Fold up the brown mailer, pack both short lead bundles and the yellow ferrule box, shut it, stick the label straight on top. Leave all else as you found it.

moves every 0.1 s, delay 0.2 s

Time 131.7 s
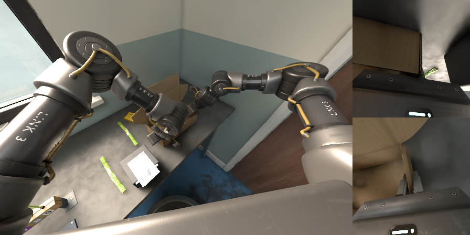C549 R516632375465586536572500570011e597553335 L473635332469589533428500431009e453531318 E491549

R500515500
R500517500
R500517500
R500517501
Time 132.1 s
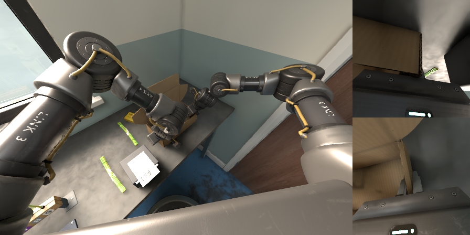C549 R516634375466587536572500569010e597554335 L473635332469589533428500431009e453531318 E491549

R499516501
hold
hold
hold
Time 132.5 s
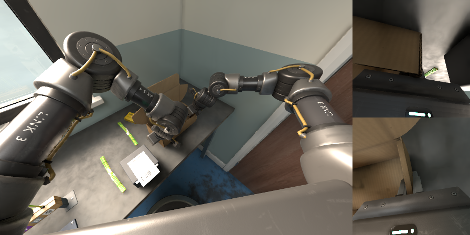C549 R516634375467588535572499569010e596554336 L473635332469589533428500431009e453531318 E491549

hold
R499504501501500502509 L498502503503500504510
R500494500 L498493505503500504509
R505479495 L503479500
R511465489 L511465491e519467487
R516455482 L517457482502499502500e525456480
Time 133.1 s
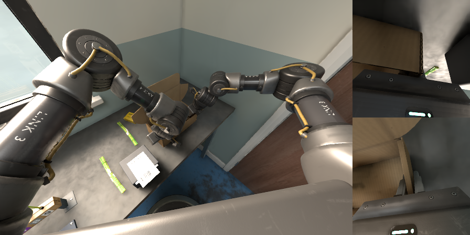C549 R517631373467588535572500569019e598552333 L473631331467588534428499431019e454528315 E491549

R517455480 L519455482e524452476
R504472484499500499500 L516473496499500500500e512472485
R489494489497500498500 L512495511497500498500e501493497
R486510495 L505511514
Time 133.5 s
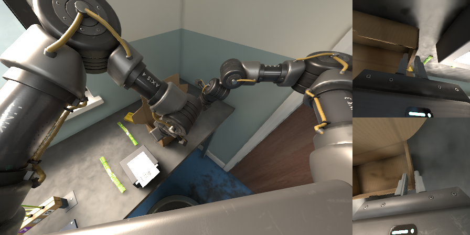C549 R522616367466587536572500569019e604542332 L479616327465587535428499431018e461512309 E491549

R492515499 L500515508
R500513499 L500513501
R501513500 L500514501
R501513500498499499500
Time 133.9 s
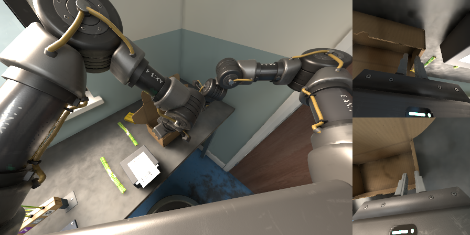C549 R518618366467587535572500569019e600544334 L481618330466588534428499430018e462515311 E491549

hold
hold
hold
hold
